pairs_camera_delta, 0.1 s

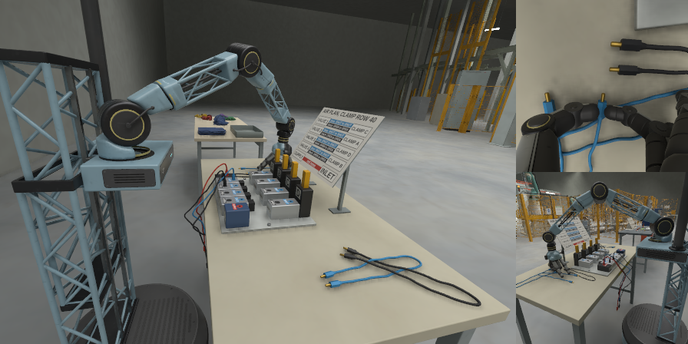R 123 -4 1400, -10 94 32, -99 -8 -10, 6, tips 0 -16 157, 30 119 162, 0 13 159, -30 117 164. Base. Camera 1309, 5 -94 -32

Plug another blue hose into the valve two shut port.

position x=+0 y=-2 z=+0 grip=-6 thumb thumb_x=+0 thumb_y=+5 thumb_z=-2 index index_x=+0 index_y=-3 index_z=+3 middle middle_x=+0 middle_y=-8 middle_z=-4 ring ring_x=+0 ring_y=+2 ring_z=-2
